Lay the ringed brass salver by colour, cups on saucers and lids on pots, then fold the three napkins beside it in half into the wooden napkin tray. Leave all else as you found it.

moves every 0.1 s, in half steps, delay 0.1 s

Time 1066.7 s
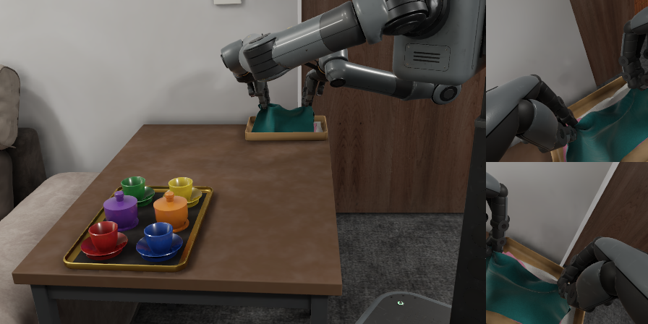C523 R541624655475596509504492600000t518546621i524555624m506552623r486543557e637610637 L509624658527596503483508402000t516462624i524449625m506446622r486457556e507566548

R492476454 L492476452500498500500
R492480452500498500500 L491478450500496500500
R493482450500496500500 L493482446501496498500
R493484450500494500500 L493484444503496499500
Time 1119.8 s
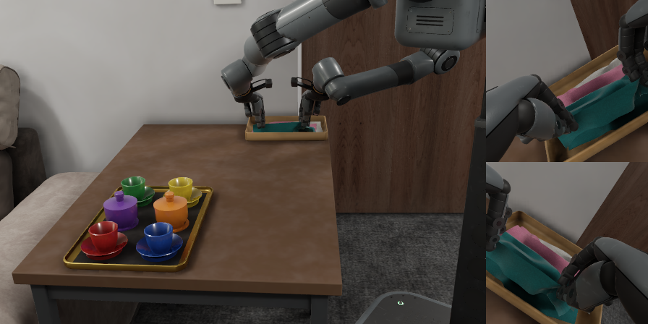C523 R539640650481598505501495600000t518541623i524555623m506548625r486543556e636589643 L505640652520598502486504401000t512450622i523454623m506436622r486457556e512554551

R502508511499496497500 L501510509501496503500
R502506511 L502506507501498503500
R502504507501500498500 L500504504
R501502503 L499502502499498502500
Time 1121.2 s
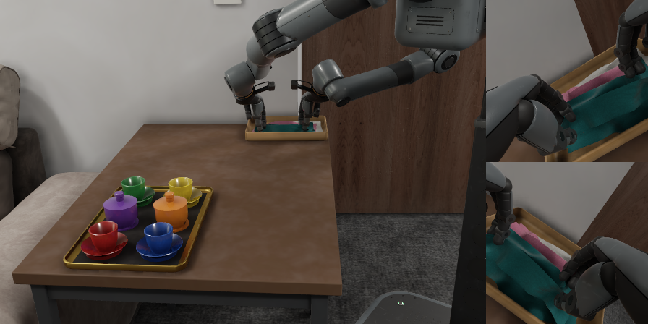C523 R540642652483598505498495600023t517528624i525568625m506567625r487541565e636588644 L505642654518598502489504401018t515468623i525436625m506432624r487461564e513554553

Rm500501500r500500501 Lt502504500r500499502
hold
Rm500499500
hold
R502500501
L502500501
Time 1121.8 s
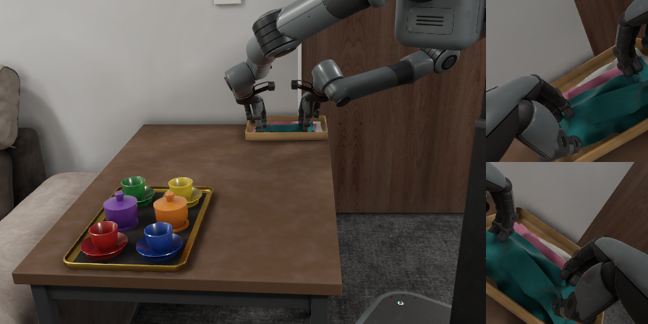C523 R540642652483598505498495600029t517524623i526569625m506569624r487541567e636588644 L505642654518598502489504401028t517475623i525431625m506431625r487460567e513554553

R504500501 L501500503
R506500502
R507500503 L501500503
R506498502 L501500503
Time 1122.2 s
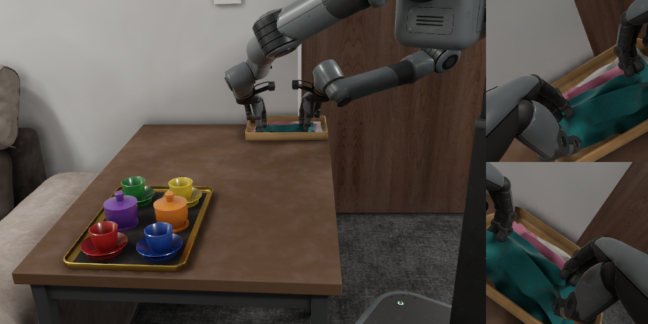C523 R540642653483598505498495600029t517524623i526569625m506569624r487541567e637588644 L505642654518598502489504401028t517475623i525431625m506431625r487460567e513554554

R504498501 L501498503
R504498500 L499496502
R504494500 L499494502
R502490501 L500490500
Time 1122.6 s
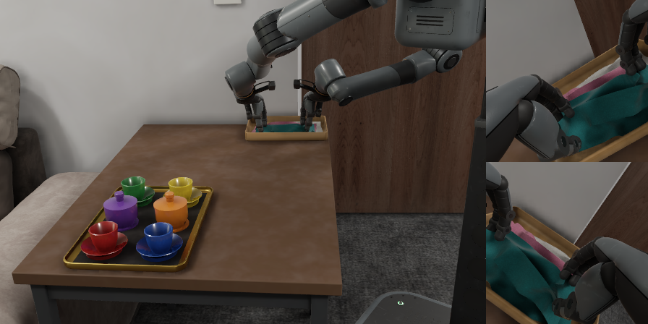C523 R541642653482598505498495600029t517524623i526569625m506569624r487541567e638588645 L506642655518598502489504401028t517475623i525431625m506431625r487460567e513554554

R500484500 L500482500
R500478500 L500478500
R500472500e500496511 L500474500
R500470500 L502470501
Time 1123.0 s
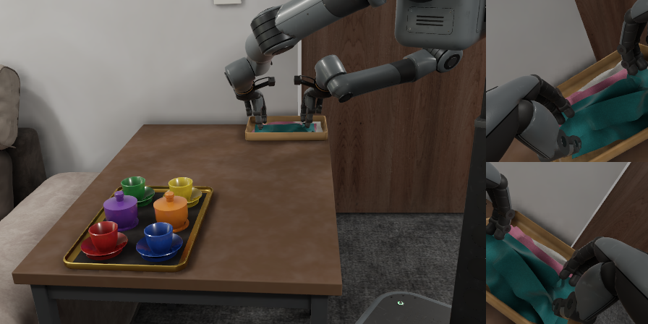C523 R542639653482598505498495600029t517524623i526569625m506569624r487541567e638588645 L505639655518598502489504401028t517475623i525431625m506431625r487460567e512552553

R500470500 L500470500
R500472500 L501472498
R500480500 L501480498
R501488498 L500488500
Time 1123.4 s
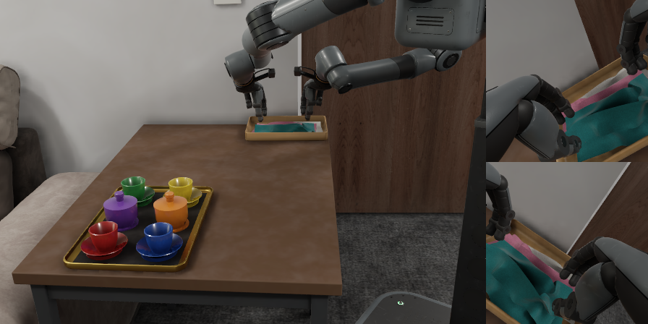C523 R542632653483598505498495600029t517524623i526569625m506569624r487541567e638587646 L506632655517598502489504401028t517475623i525431625m506431625r487460567e509549550

L500494500
hold
R500500500
L500500500
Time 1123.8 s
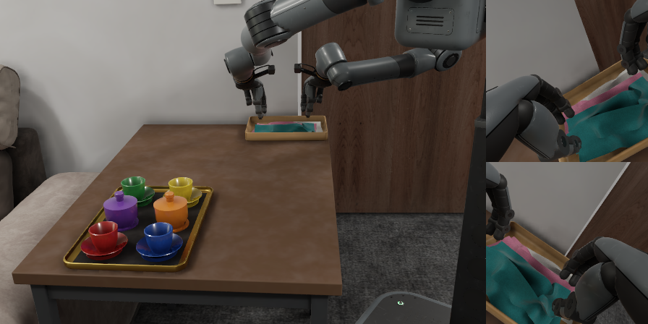C523 R542631653483598505498495600029t517524623i526569625m506569624r487541567e638587646 L506631655517598502489504401028t517475623i525431625m506431625r487460567e509548550

Rt500502500i500497500m500498500
R498502499500502500500i500498500m500499500 L500502504500504500500
R497506497499504497500t500510498i500495499m500496499r500500498 L502506507499506502500
R495508496499506497500t500503500i500498500m500498500r500499500 L503508508499506502500
R495508496498506499500t500507499i500496499m500496499r500500499 L503508508499506502500
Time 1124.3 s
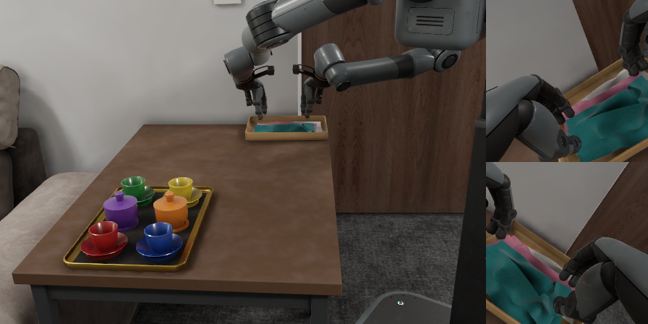C523 R541632653484599505501495600019t517530623i525565624m506566624r487540565e636588645 L506632656517599501485504401028t517475623i525431625m506431625r487460567e510549552

R498508495498506499500t500497501i500500501m500500501r500500501 L502510507499506502500
R498508495499506497500t500502500i500498500m500498500 L502508507501506503500
R497508497t500497501i500501501m500501501 L502508507499506502500
R497510497499504497500i500501500 L502510505499506502500
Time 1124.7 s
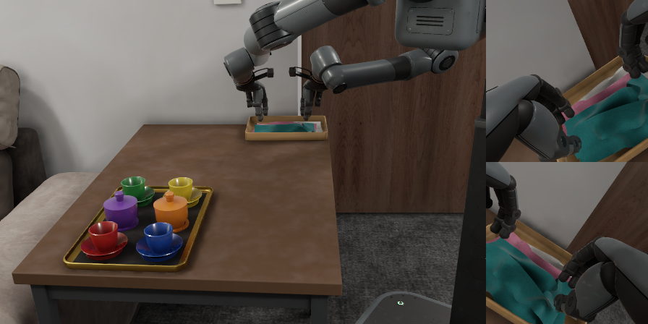C523 R540633652485599504505496600018t517530623i525564625m506565624r487540566e635588644 L506633657516599501481504402028t517475623i525431625m506431625r487460567e511550554

R499510497 L502510505
R498510499500504500500 L503510503500502500500
R499510497 L501510503500504500500
R499510497498502499500 L500510504499504502500
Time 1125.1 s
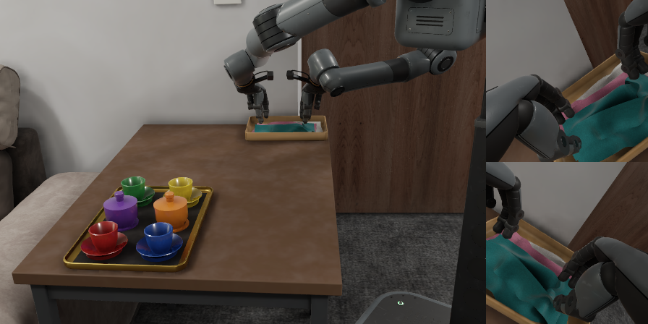C523 R540636652486599505508497600021t517528624i525566625m506566625r487540566e633589642 L507636658515599500478503402028t517475623i525431625m506431625r487460567e513552557

R499510497498502499500 L500510504
R498510499 L499510502
R500510500 L500512500
R500510500 L500512500
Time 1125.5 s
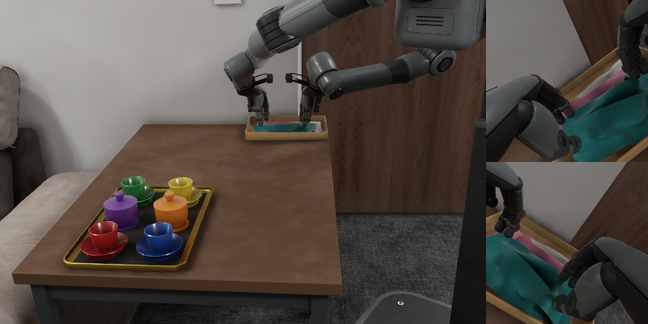C523 R540638651486599504509497600021t517528624i525566625m506566625r487540566e633589641 L507638659514599499477503403028t517475623i525431625m506431625r487460567e515553559

R500512500 L500512500
R500512500 L500510500
R500510500 L500510500
R500510500 L500512500
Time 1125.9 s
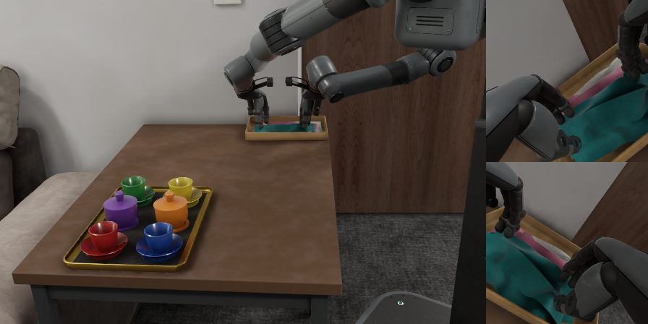C523 R540640651486599504508497600021t517528624i525566625m506566625r487540566e633589641 L506641659514599499477503403028t517475623i525431625m506431625r487460567e517555561

R502510501e498498506 L503512499
R502510501 L501510498
R500508500 L500508500
R501506498 L500506500
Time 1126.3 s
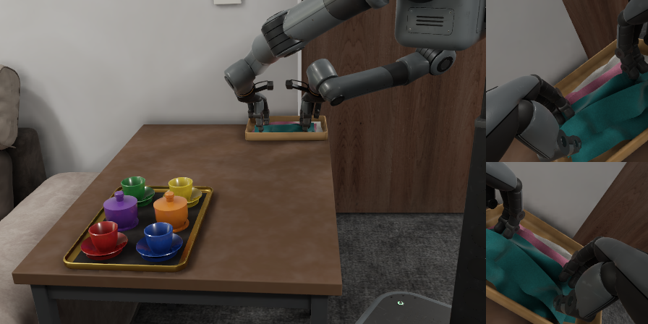C523 R540643651486599504509497600021t517528624i525566625m506566625r487540566e632589642 L507643659514599500477503403028t517475623i525431625m506431625r487460567e518556562

L500504500
R500500500
hold
hold
hold
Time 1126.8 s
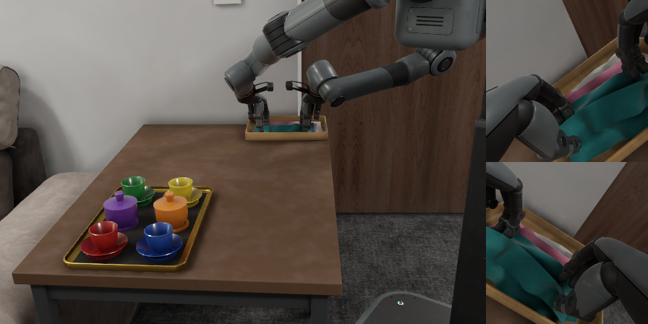C523 R540643651486599504508497600021t517528624i525566625m506566625r487540566e632589641 L507644659514599500477503403028t517475623i526431625m506431625r487460567e519556562

R497502501t500502500i500498500m500498500 Lt500498500i500502500m500502500
R495504502t500505500i499494500m500495500 L500500500t500495500i499505500m500505500
R493504502t500505500m500494500 Lt500495500m500505500
R496504500t500505500i499494500m500494500 Lt500495500i499506500m500505500
Rt500505500i499494500m500494500 Lt500496500i499506500m500505500
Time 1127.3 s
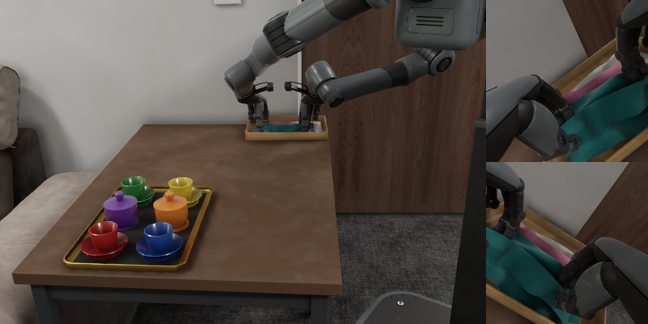C523 R539644651486599504508497600013t517532624i525561625m506562625r487540566e631589641 L507644659514599500477503403020t517472623i525435625m506435625r487460567e519556562

Rt500505500i499494500m500494500 Lt500496500i499506500m500505500
Rt500505500i499494500m500494500 Lt500496500i499506500m500505500
Rt500505500i499493500m500494500 Lt500496500i499506500m500505500
Rt500505500i499493499m500494500 Lt500496500i499506500m500505500
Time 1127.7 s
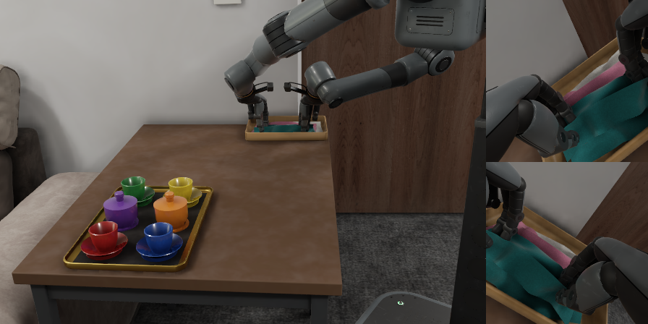C523 R539644651486599504509497600001t517537624i524555625m506555625r487540566e631589641 L507644659514599500477503403009t517467623i525442625m506441625r487460567e519556562

Rt500506499m500494499 Lt500496500i499507500m500506500
R500500500t500506499 Lt500496500i499507499m500506500
Rt501512496i499492497m500495497r500500499 Lt500496500m500506500
Rt502521492i499487495m500491494r500500497 Lt500495500m500506500
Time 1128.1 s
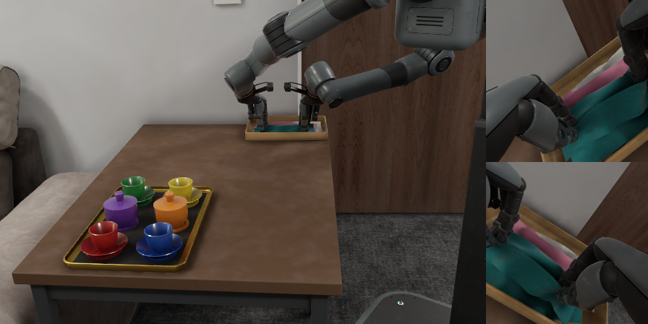C523 R539644651486599504509497600000t517538625i524552626m506550626r487540566e631589641 L507644659514599500477503403000t517463624i524448625m506447625r487460567e519556562

Rt503528488i499484493m500487492 Lt500494500
Rm500488493r500500497 Lt500496499m500502499
Rr500500497 Lt501487496i499508497m500507496r500500499
Lt503478492i499513495m500511494r500500497
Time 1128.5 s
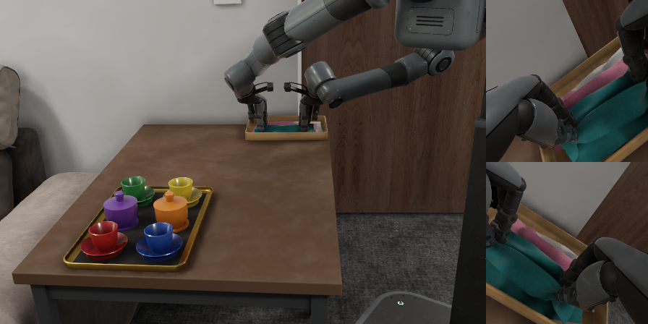C523 R539644651486599504508497600000t516540624i524552625m506549625r487541563e631589641 L507644659514599500477503403000t516463625i524449625m506450626r487460567e519556562

Rr500500497 Lt504472488i499516493m500514492
Rr500500497 Lr500500497
Lr500500497
Rr500501497 Lm500512493r500500497
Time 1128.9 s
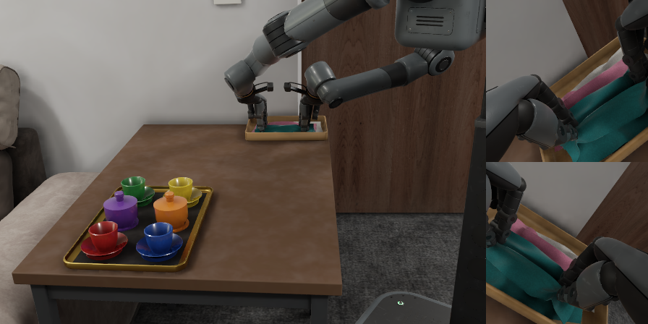C523 R539644651486599504508497600000t516540624i524552625m506549625r487541560e631589641 L507644659514599500477503403000t517462624i524450625m506452625r487460564e519556562

Lr500500497
R500498500 Lr500500497
R499494502502502501500r500501499 L499494502501502498500
R500488504 L501488503r500499498
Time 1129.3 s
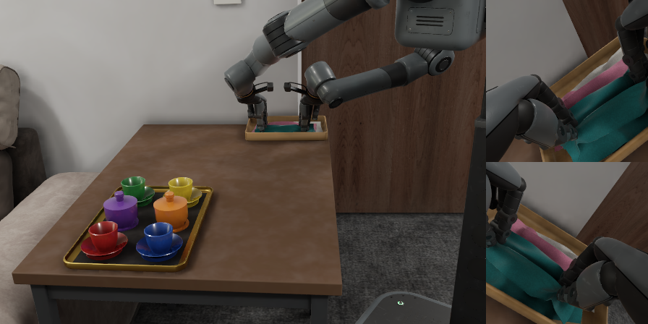C523 R539644651486599504508497600000t516540624i524552625m506549625r487542557e631589641 L507644659514599500477503403000t517462624i524450625m506452625r487460560e519556562

R502480507503504503500 L500482504501504496500r500499498e495488502
R503476508505504504500r500501500 L500478504502504494500e496488505
R503476510505504504500 L499474508502504494500r500499499
R504478512503502503500 L499478508504502495500
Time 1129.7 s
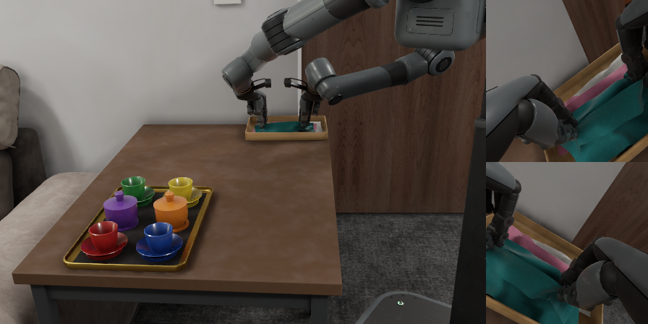C523 R539640653484599507511495599000t516540624i524552625m506549625r486542556e632589642 L507640660517599500475505403000t517462624i524450625m506452625r487459558e518555563

R505480515504500501500 L500480511r500499499
R503480516506500502500 L502480511501498496500r500499499
R503480516506498502500 L502480511504498495500
R504480519506496502500 L501482513504496495500
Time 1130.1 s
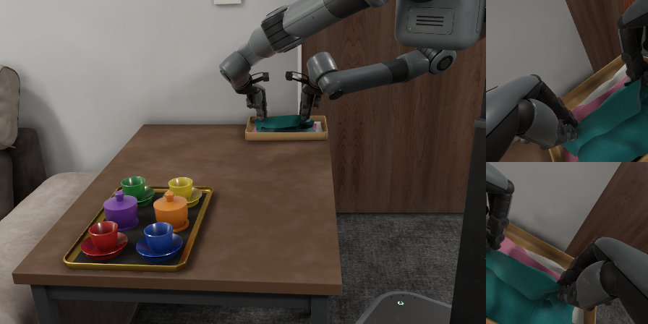C523 R539636656482598510512492599000t516540624i524552625m506549625r486543557e633588643 L507636662520598502474507404000t517462624i524450625m506452625r486458557e518553564

R504482519506496502500 L501484513503496497500
R506486519504496501500 L503484516505496498500
R505486521504496501500 L502484518505496498500
R505486521506496502500e511490521 L502486518503496497500
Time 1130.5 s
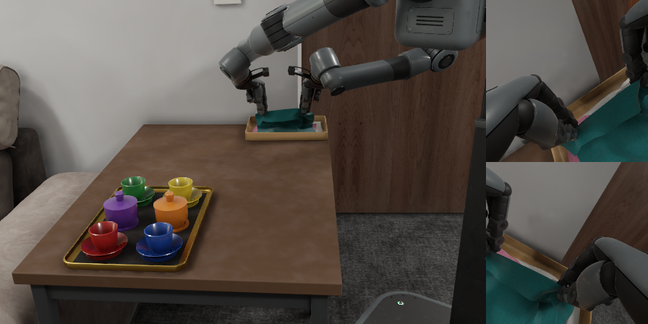C523 R540632660481597513509489599000t516540624i524552625m506549625r486543557e636587646 L507632666523597506477511403000t517462624i524450625m506452625r486457556e518553564

R504486523506496502500 L502486518503498497500
R505488521504496501500 L503490516505498498500
R503492516504498501500 L502494511
R502496507 L500496506503498499500
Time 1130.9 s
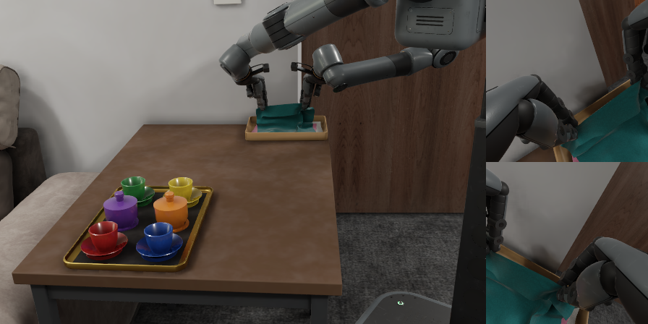C523 R541629665479596516506485599000t516540624i524551625m506549625r486543557e638585650 L508629670525596510480515403000t517462624i524450625m506452625r486457556e519552566

R501498503
L500500500
hold
hold
R501502503 L501502503
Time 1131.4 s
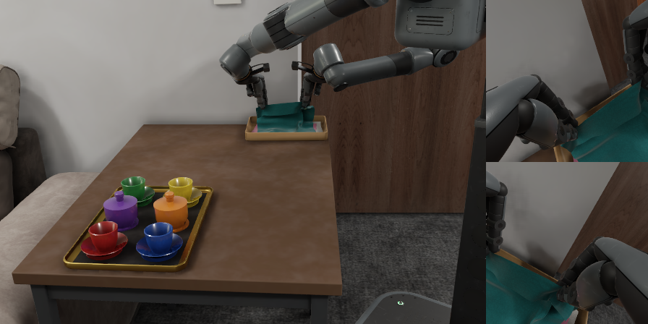C523 R541628666478596517506484599000t516540624i524551625m506549625r486543557e638585650 L508629671525596511480516403000t517462624i524450625m506452625r486457556e520552567

R502506505503498499500 L500506504
R503510510 L501508509503498499500
R503514514504498500500 L502512511
R504516512 L503516510503498499500
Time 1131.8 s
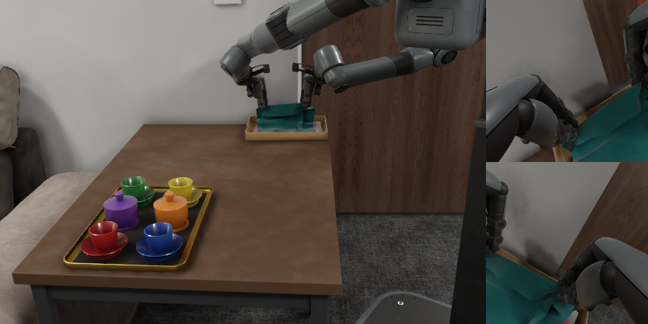C523 R541630668479596518505483598000t516540624i524551625m506549625r486543557e639585651 L508630672525596512481517403000t517462624i524450625m506452625r486457556e522553569

R504516506500498500500 L500516504
R501514496497498501500 L500516494497498501500
R501514487496498500500 L501512487495500502500
R498512482494500500500 L496510481495500502500
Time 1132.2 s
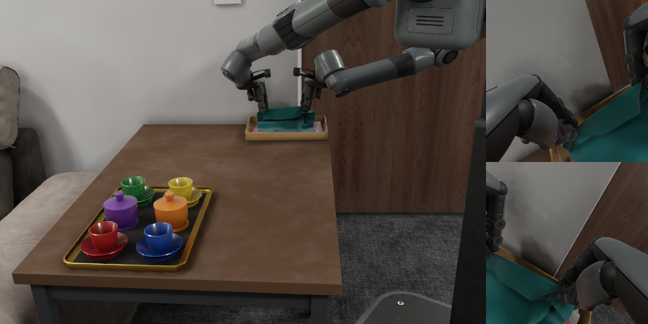C523 R542633669478596518504482598000t516540624i524551625m506549625r486543557e640585651 L509633673525596512482517403000t517462624i524450625m506452625r486457556e525554572

R499508480 L496508481495500502500
R499506480496500499500 L497508480495500502500
R499506480494500498500 L499506480497500503500
R499508480494500498500 L499506480497500503500e479496477
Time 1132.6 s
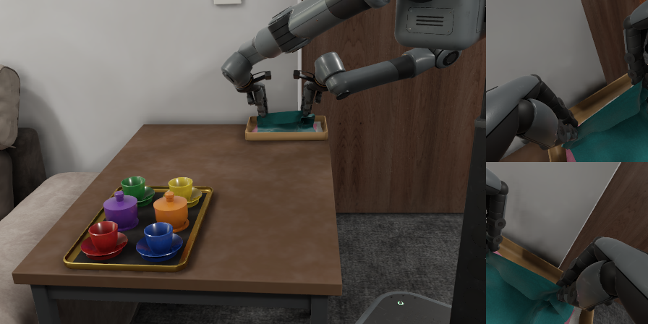C523 R542635665479597514504486599000t516540624i524551625m506549625r486543557e639586649 L508635669524597508482513402000t517462624i524450625m506452625r486457556e522555568

R497508480494500498500 L500508478495500502500
R497510480494500498500 L499510480495500502500
R498510482494500500500 L498512482495500502500
R498512482494500500500 L498512482495500502500
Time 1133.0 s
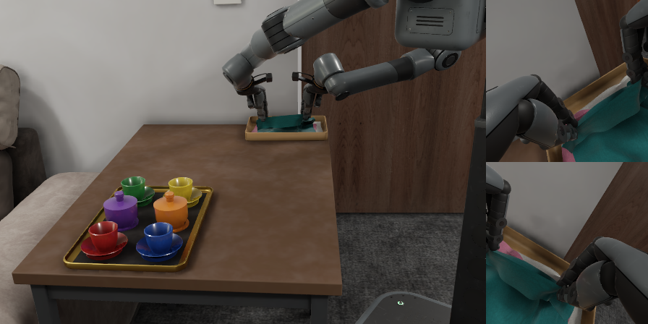C523 R541637660481598510504490599000t516540624i524552625m506549625r486543557e638587647 L508637664522598505482509402000t517462624i524450625m506452625r486457556e518554563

R497514484494500498500 L499514485495500502500
R499516487494500498500e493500497 L499516487495500502500
R500516489494500498500e494498500 L500516489496500505500
R500514494 L499514491
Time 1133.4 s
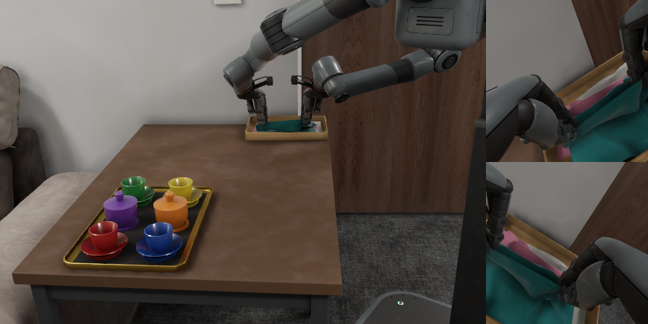C523 R541640657482598506503495600000t516540624i524552625m506549625r486543557e637588645 L507640660520598501482505402000t517462624i524450625m506452625r486457556e518555562

R500508496499500497500 L500510496499500502500
R499504497 L499504497
hold
L500500500
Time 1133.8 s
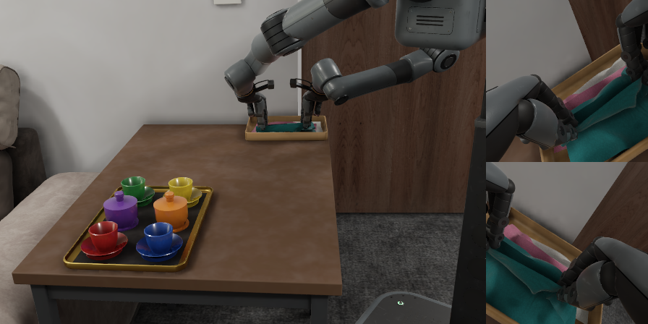C523 R541643656483598505504496600000t516540624i524552625m506549625r486543557e636588645 L507643659518598500482504402000t517462624i524450625m506452625r486457556e518555561

hold
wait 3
R502496501 L500496500
R502490501497500501500 L500492500497500501500
R501484498 L500484500
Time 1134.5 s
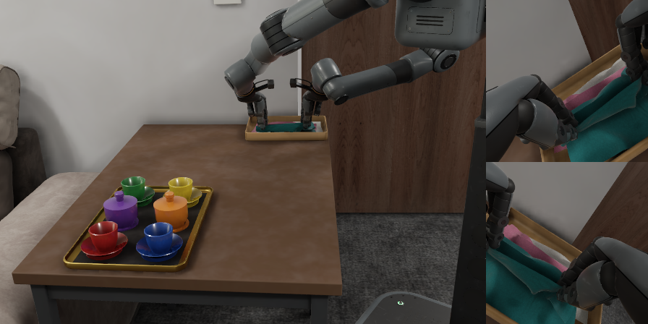C523 R541642656483598504503496600000t516540624i524552625m506549625r486543557e636588645 L507642659518598500482503402000t517462624i524450625m506452625r486457556e518555561

R501480498497500501500 L501478498497498501500
R500478496 L500478496
R498480493498498499500 L497480490498498499500
R497482490498498499500 L498484489498496499500
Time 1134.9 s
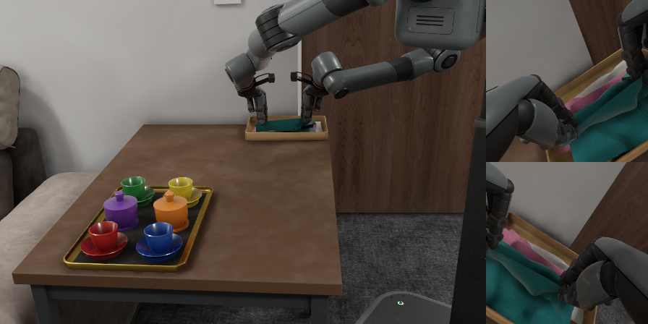C523 R541638655482598502503498600000t516540624i524552625m506549625r486543557e637588645 L507638658517599499483502402000t517462624i524450625m506452625r486457556e515552559

R498486489496496500500 L497486484497496501500
R497490486496494500500 L497490480496496500500
R499494487496494500500 L498494478496494500500e482482480
R499498485496494500500 L498498478494494500500e485482484
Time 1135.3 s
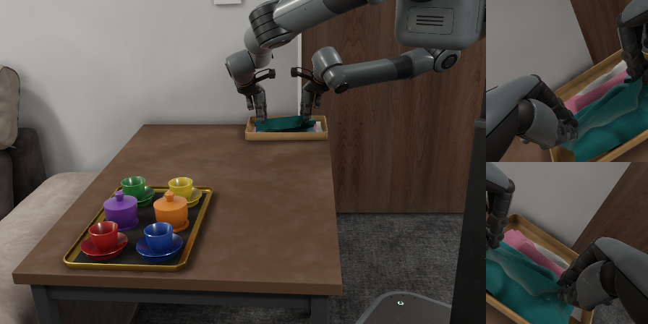C523 R540635652483598499500501600000t516540624i524552625m506549625r486543557e637588645 L506635655517599497486499401000t517462624i524450625m506452625r486457556e511549555

R499502487494494500500 L498502478494494500500e488486487
R498504489494494500500 L498502482496494500500e492492488
R500502494 L498502489496496500500
R501500496
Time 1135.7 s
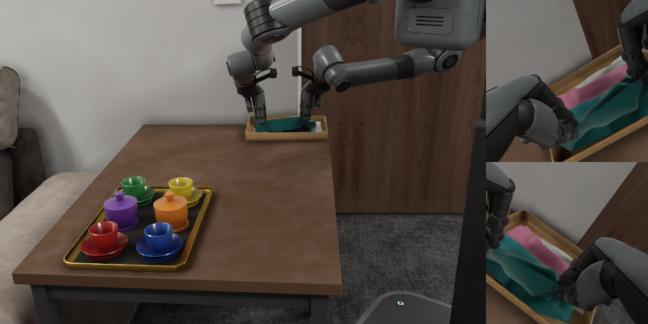C523 R540635649483598494496505600000t516540624i524552625m506549625r486543557e638588645 L506635650517598494491495401000t517461624i524450625m506452625r486457556e508546551

hold
L500500500
hold
R500500500
R499502502 L500502500
R500506504 L499504502502500501500
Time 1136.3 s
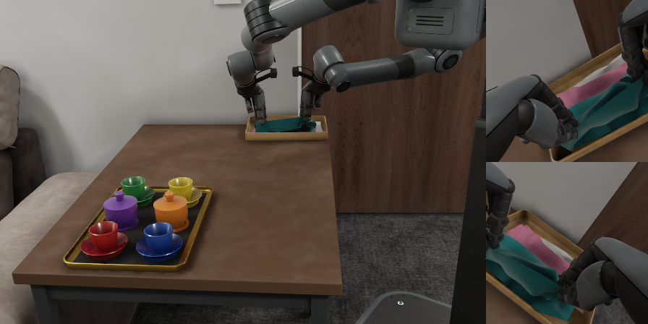C523 R540636649483598494496505600000t516540624i524552625m506549625r486543557e638588645 L506636650517598493491494401000t517461624i524450625m506452625r486457556e508546551

R500510506 L500510506504500500500
R502514507503498499500 L501514509504500500500
R502514507504498500500 L502514507504500500500
R502516507504500500500 L500514506504500501500
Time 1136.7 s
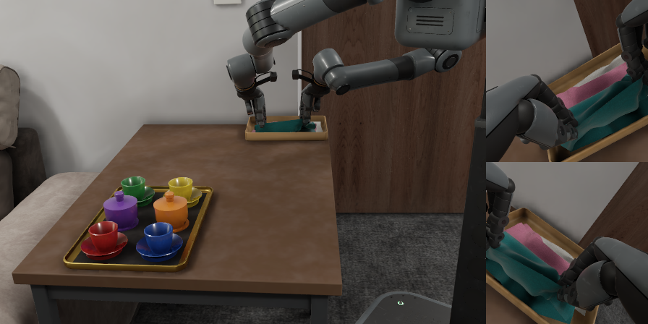C523 R540638651483598495495504600000t516540624i524552625m506549625r486543557e638588645 L506638651517598495491497400000t517462624i524450625m506452625r486457556e509548552

R500516506 L500516506504500501500
R500514506503500499500 L500516506504502501500
R500514506505502498500e492498505 L499514508504502501500
R500514506505502498500 L500512511506502502500
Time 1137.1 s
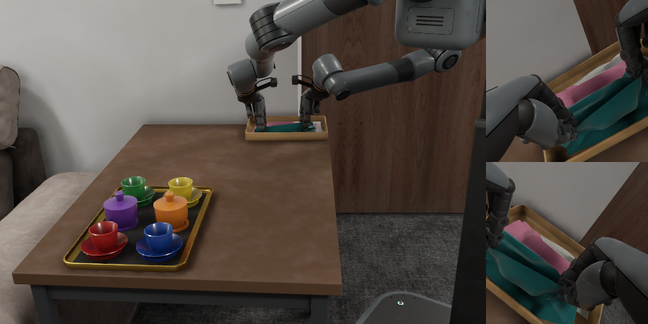C523 R540641652484599498495501600000t516540624i524552625m506549625r486543557e637588645 L506641653516599498490500400000t517462624i524450625m506452625r486457556e511551553

R500510504 L502510507
R501506503503502499500 L500508504502502501500
R502502501 L499504502502500501500
hold
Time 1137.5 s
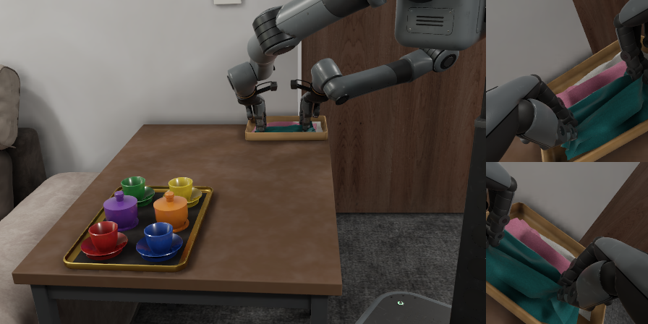C523 R540643653485599501497499600000t516540624i524552625m506549625r486543557e636588645 L506643655515599500489502401000t517462624i524450625m506452625r486457556e513553555

hold
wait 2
R501498503 L501496503
R500494504 L500494506500502500500
R502490507502502501500 L500492511
